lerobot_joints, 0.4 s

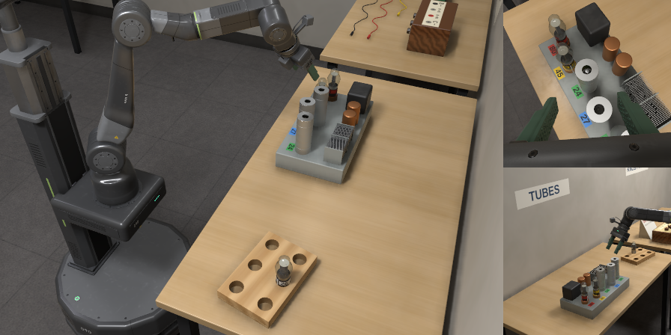R joints -33 26 54 18 69 -33, 585 339 290, 26 51 -82, 89 -45 0, 72. Torso joints 296. Base. Camera 939 -893 1029, -30 69 -66, 92 39 -1
{"j1.pos": -32.6, "j2.pos": 26.4, "j3.pos": 54.1, "j4.pos": 18.1, "j5.pos": 69.2, "j6.pos": -32.6, "grip.pos": 65, "t1.pos": 295.7, "forward.pos": 0.0, "left.pos": 0.0, "turn_left.pos": 0.0}

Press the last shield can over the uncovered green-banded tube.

{"j1.pos": -32.3, "j2.pos": 26.0, "j3.pos": 53.7, "j4.pos": 18.1, "j5.pos": 70.1, "j6.pos": -32.6, "grip.pos": 65, "t1.pos": 295.7, "forward.pos": 0.1, "left.pos": -0.1, "turn_left.pos": 0.0}
